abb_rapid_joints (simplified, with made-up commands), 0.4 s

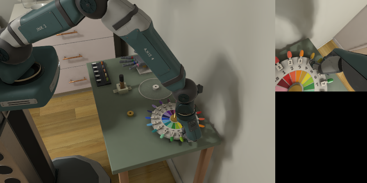R joints 20 55 87 29 49, 606 -161 840, -11 52 -85, 37 -77 -52, 0, tips 52 46 116, 20 47 121, 5 33 82. Torso joints 687. Base. Camera 373 -697 1517, 9 76 -64, 99 -13 -2
MoveAbsJ [20.0,55.5,87.0,29.4,48.5], v10, fine, tool0;
g_MoveTo 0.0;
Set_thumb [52.1,46.4,115.5];
Set_index [20.3,46.8,121.4];
Set_middle [5.5,33.1,82.1];
Set_torso [686.7];
Set_base [0.0,0.0,0.0];

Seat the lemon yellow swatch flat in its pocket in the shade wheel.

MoveAbsJ [20.1,55.9,86.6,29.7,48.5], v10, fine, tool0;
Set_thumb [50.1,46.4,115.5];
Set_index [21.3,49.0,121.4];
Set_middle [5.4,33.7,81.8];
Set_base [0.2,0.0,0.0];
